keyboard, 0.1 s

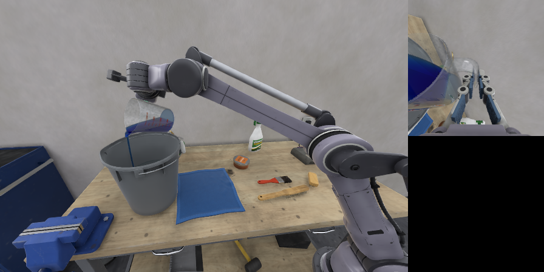R -184 65 516, -25 23 94, 28 -91 30, 9. Camera 520, 0 42 91, 100 0 0

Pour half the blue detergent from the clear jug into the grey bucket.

> x9
